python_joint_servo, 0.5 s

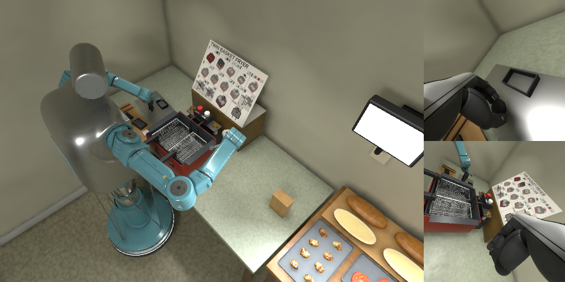R joints 66 91 -56 103 115 -66 -41, 402 -420 1131, 0 0 -100, 64 77 0, 0, tips 21 44 81, 17 48 124, 6 44 75. L joints 50 44 -83 101 25 -96 129, 426 302 843, 1 -1 -100, -41 -91 0, 35, tips 15 -22 125, 21 -71 125, 4 -72 126. Torso joints 395. Base. Camera -144 -946 2139, 41 47 -78, 75 -66 -1
right.servo_j([1.154, 1.581, -0.985, 1.802, 2.003, -1.160, -0.713])
right.gripper.move(0.000)
right.move_thumb(0.021, 0.044, 0.081)
right.move_index(0.017, 0.048, 0.124)
right.move_middle(0.006, 0.044, 0.075)
left.servo_j([0.881, 0.772, -1.452, 1.763, 0.435, -1.670, 2.254])
left.gripper.move(0.035)
left.move_thumb(0.015, -0.022, 0.125)
left.move_index(0.021, -0.071, 0.125)
left.move_middle(0.004, -0.072, 0.126)
torso.move(0.395)
base.move(0.000, 0.000, 0.000)

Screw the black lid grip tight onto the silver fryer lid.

right.servo_j([1.154, 1.582, -0.985, 1.803, 2.005, -1.160, -0.714])
right.move_index(0.017, 0.048, 0.125)
left.servo_j([0.836, 0.503, -1.123, 1.305, 0.706, -2.006, 2.802])
